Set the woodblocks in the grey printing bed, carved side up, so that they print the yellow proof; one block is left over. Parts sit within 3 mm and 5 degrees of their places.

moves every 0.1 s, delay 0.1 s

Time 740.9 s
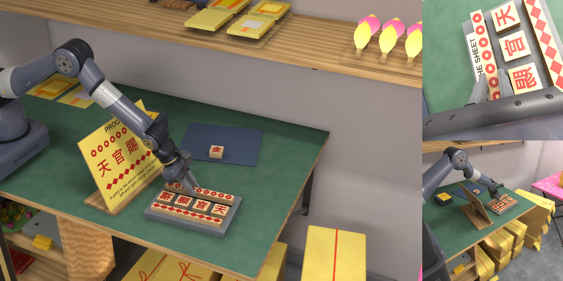C534 R488768581552585491463512408021e398662609

R495501498
R496502499497500501500
R498503501495500503500
R499506502493500505500
R500506502493500505500
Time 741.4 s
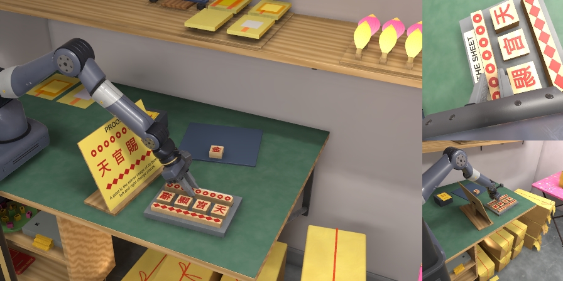C534 R488769581550586486463507407021e399663609

R500503501496500503500
hold
hold
R499500501499500500510
R499500501499500500509
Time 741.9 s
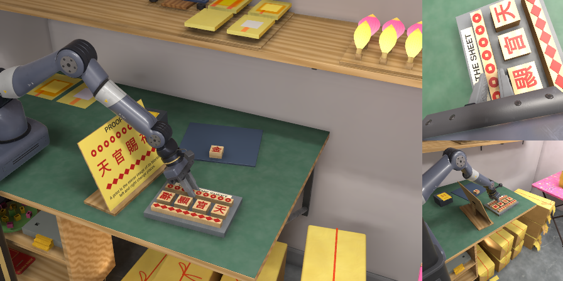C534 R488771581547587482463500407021e400664611

R499500501500500500500
hold
R500498500
R500492500
R499485500
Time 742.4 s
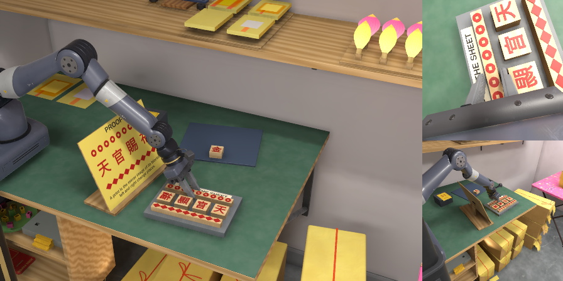C534 R488770581546587482463500407030e400664612

R497475500500500501500
R495466500501500502540
R489462499503500506540
R482461498504500510540
R477462497504500512538
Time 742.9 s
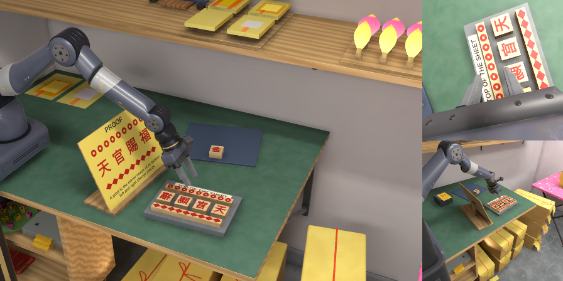C534 R483753580539591485463500407051e394653612

R475464496504501512500
R478470497504501510500
R483478498503500507500
R491489499501500504500
hold
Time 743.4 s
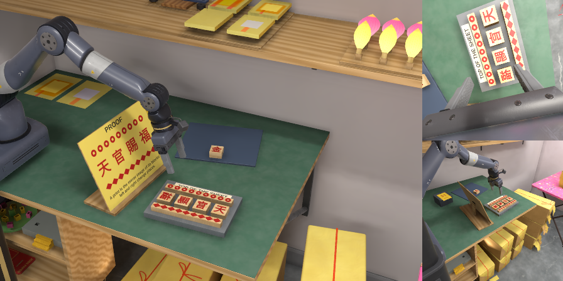C534 R474739579525596490463500407080e389646612

hold
hold
hold
hold
hold
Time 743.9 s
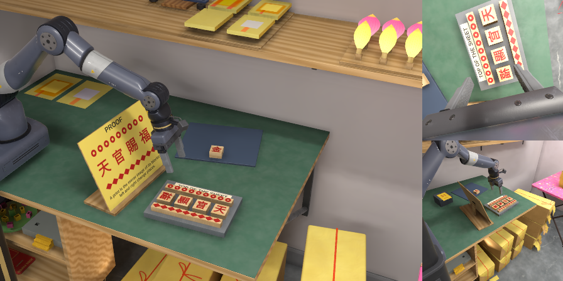C534 R474739579524597490463500407080e388646612

hold
hold
hold
hold
hold
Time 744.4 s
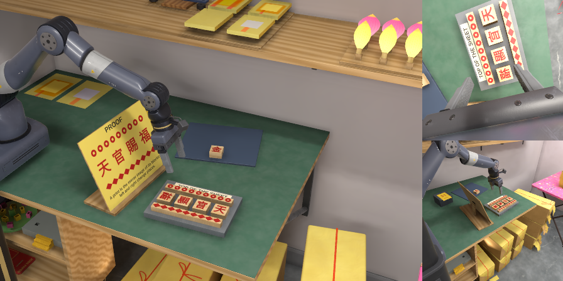C534 R474739579524597490463500407080e389646612

done
